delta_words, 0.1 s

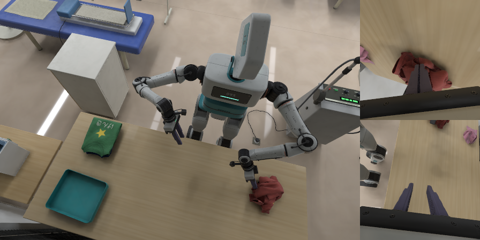R 31 1099 438, 35 88 -34, -26 -26 -93, 40. L 479 1268 211, 42 78 -47, 23 42 88, 3. Base. Camera 2100, 2 89 46, 100 -2 0

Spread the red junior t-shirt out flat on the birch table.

R right 0 L right 5 up 22 tipaway 2 cw 2 tipleft 5 close 2
